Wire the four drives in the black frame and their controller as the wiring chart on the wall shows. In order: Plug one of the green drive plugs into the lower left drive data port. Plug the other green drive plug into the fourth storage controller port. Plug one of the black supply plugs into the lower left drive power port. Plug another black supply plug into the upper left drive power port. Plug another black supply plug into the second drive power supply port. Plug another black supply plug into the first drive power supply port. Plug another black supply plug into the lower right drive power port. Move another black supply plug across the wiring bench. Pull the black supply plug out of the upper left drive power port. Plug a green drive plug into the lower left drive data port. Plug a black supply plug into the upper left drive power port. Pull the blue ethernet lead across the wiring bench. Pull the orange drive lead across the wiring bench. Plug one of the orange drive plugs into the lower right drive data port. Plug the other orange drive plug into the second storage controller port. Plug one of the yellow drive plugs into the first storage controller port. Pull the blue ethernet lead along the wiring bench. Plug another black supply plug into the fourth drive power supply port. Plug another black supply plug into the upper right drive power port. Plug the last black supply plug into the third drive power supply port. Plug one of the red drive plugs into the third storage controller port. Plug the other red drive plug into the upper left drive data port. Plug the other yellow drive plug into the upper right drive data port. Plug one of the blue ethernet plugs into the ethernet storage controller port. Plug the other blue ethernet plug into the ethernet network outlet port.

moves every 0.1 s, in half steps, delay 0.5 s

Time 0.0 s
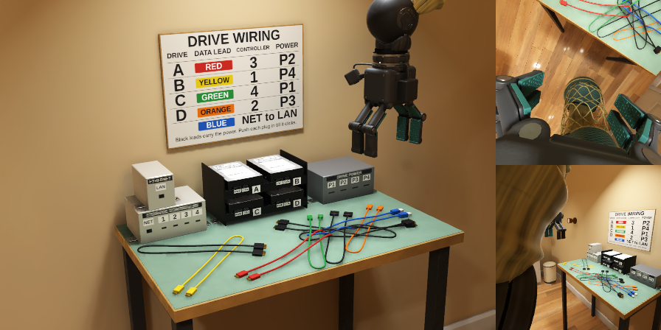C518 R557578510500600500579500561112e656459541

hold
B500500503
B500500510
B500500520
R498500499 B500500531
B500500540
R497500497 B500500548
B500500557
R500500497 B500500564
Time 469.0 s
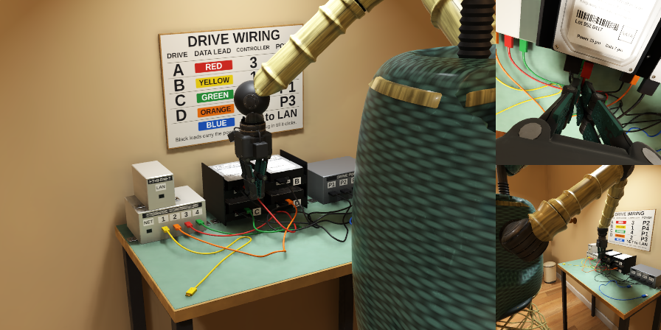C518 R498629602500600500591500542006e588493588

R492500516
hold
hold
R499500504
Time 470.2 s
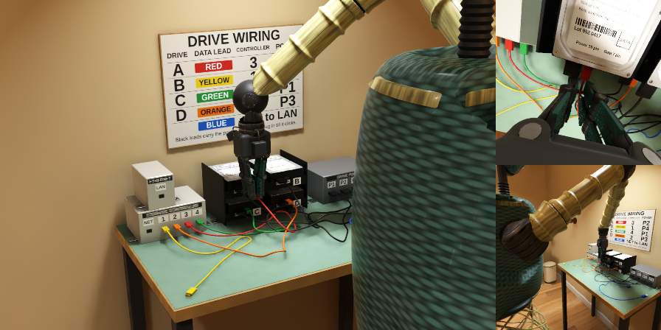C518 R497629603500600500591500542018e588494589

R500492500e508500503
Re504506505
hold
hold
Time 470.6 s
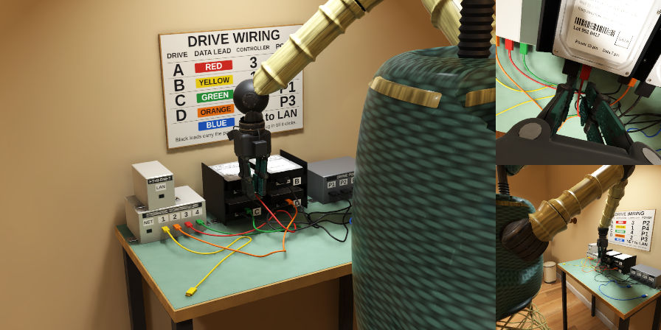C518 R497627603500600500591500542018e589493589

hold
hold
R500500500
hold
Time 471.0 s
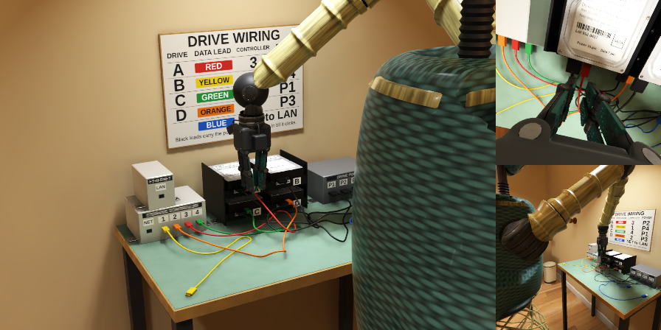C518 R497624603500600500591500542019e590492588

hold
R498484477500490500500
R495470453500474500503
R483472427500452500500e501492496
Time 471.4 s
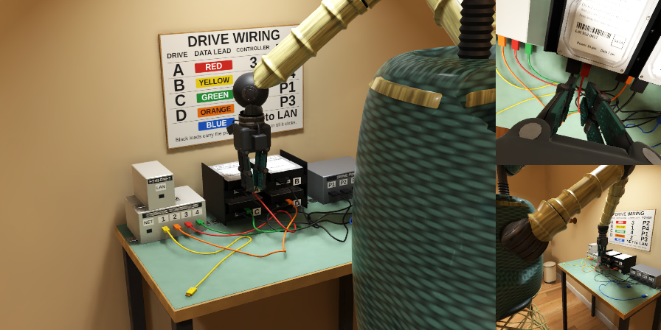C518 R497624603500600500591500542019e590492588

R473488410498432499505e488508504
R463502407498420499500e472518506
R459506409498418499504e464524508
R458504411499418497500e457526508
R459502413499420497504e456526505
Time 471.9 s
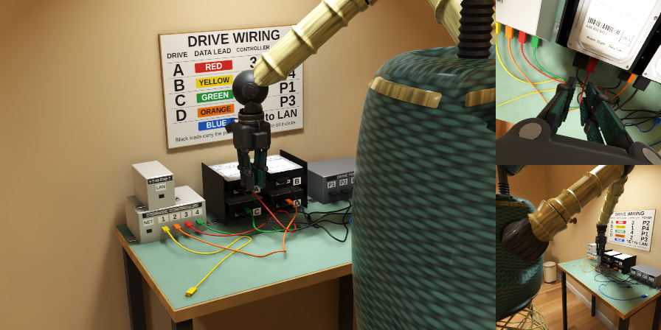C518 R497621598500600500586500550020e591490587

R458506415498420499500e451528502
R456506417498420499504e450530500
R458510415498420499500e443532499
R456516417500420500504e438534496
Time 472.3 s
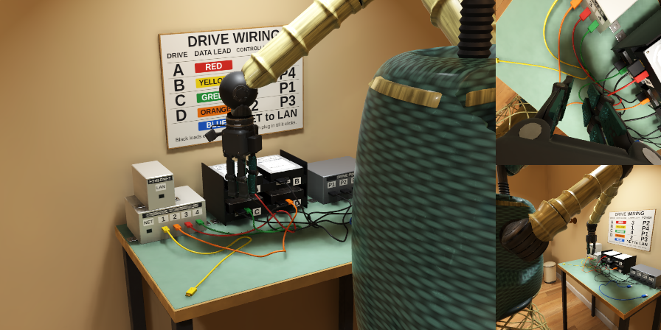C518 R489620579501600500546500589029e586493588

R456526417500420500500e433538492
R458538418501420498503e427544491
R460558422501424498500e421556489
R463576428500430500500
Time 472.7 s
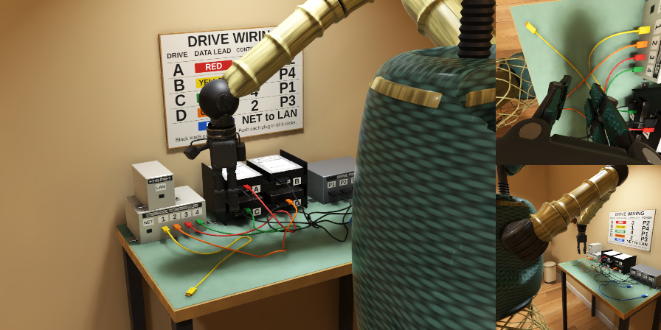C518 R480621560503600501487500599036e575498588

R475580448500448500500
R485570469499468502500e454546494
R494552484499482502500e474536500
R497534493e484522499
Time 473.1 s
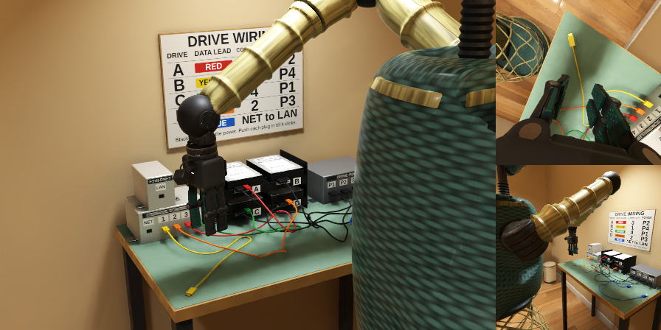C518 R471627542503600503432500574043e560506586

R499518497502498501500e493510500
Re499502502
hold
hold
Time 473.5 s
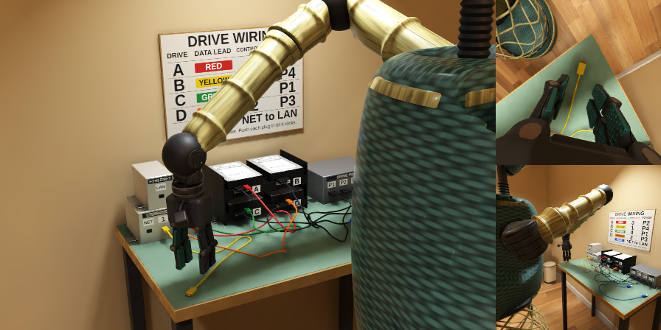C518 R464643530503600505409501541043e546518583

hold
hold
hold
hold
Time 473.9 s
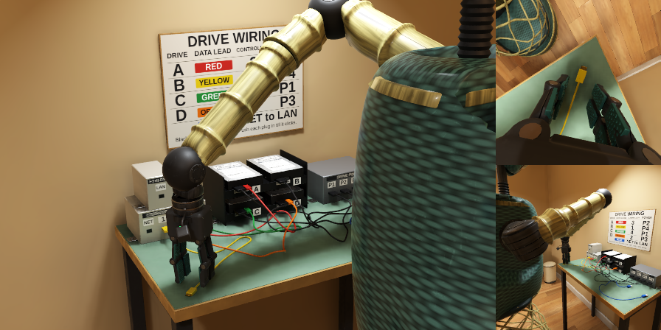C518 R464647529502600505407500538043e544521583

R500502500500500500477
R503506499500502500500
R507508497503504499500
R506508499503504499500
R501510498
R501512498
R501510498
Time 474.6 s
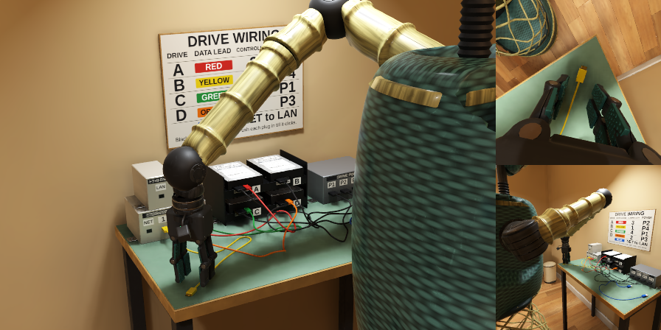C518 R464647529502600505407500538043e544521583

hold
R500502500
R500500500500500500487
R500500500
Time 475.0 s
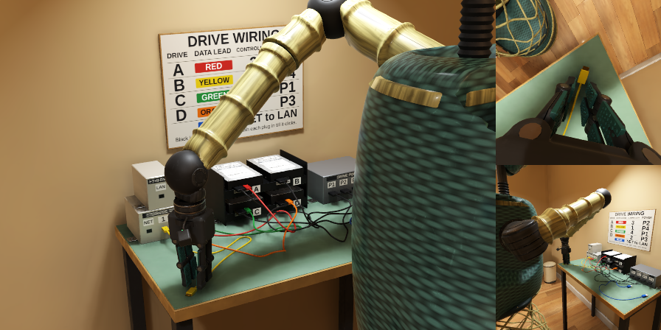C518 R465649529502600506408500540020e542521582

hold
hold
hold
hold
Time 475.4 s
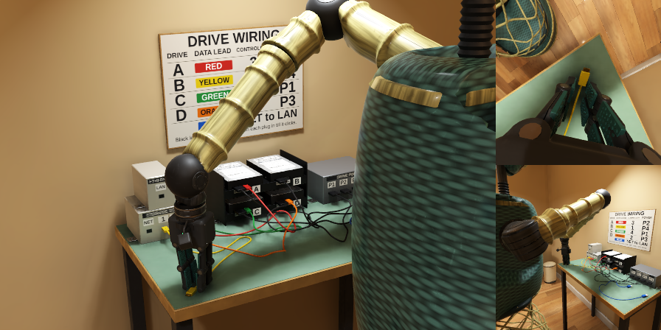C518 R465651529502600506408500540020e542522582

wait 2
R500474500500502500500
R502446504500504500500
R506418506500508500500e537456502
R510402511501514498500e547450505
R512392518499520497500e553444503
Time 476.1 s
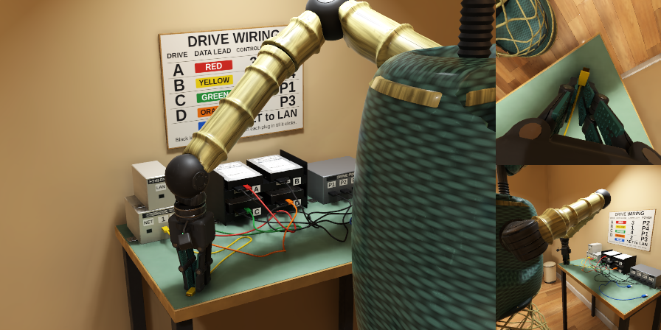C518 R465651529502600506408500540013e542522582

R516394520498526499500e557440501
R524400525500534500500e562440500
R533406534501542498500e569442500
R549418546499550497500e580444502
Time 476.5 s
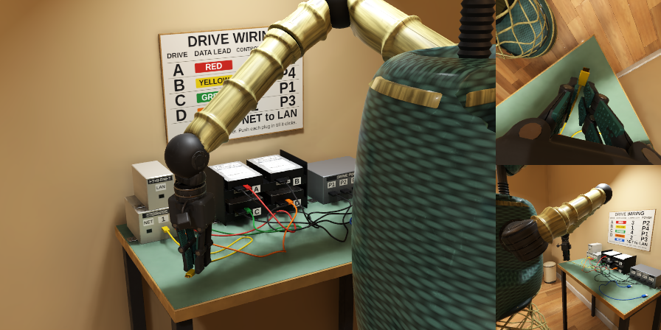C518 R466638530502600507410499544013e546515582

R565434554499558497500e589446503
R578454560499564497500e592454505
R584468562499566497500e595460505
R585478563501566496500e593466504
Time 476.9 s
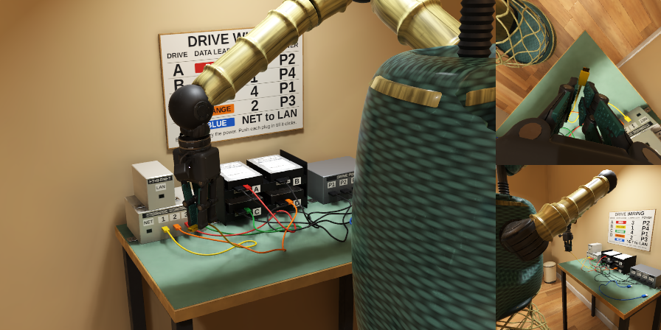C518 R470615535503600506422499563013e559502582

R586486566502566497500e592470502
R586492570502566497500e591476500
R584498572499566497500e589480499
R582502572499568497500e585486498
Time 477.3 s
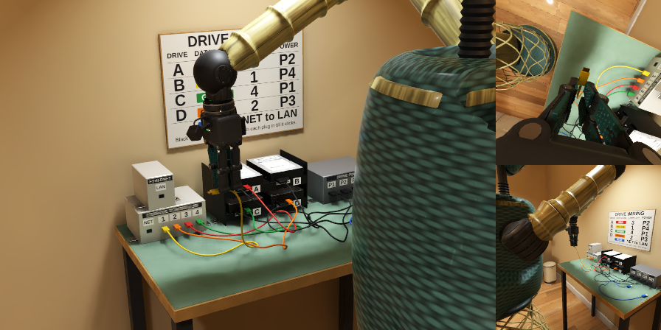C518 R485602547506600503457500590013e578491583

R579506576499568497500e578488498
R574512577499566497500e570494498
R570518579499566497500e565498499
R567522584501566496500e558502499
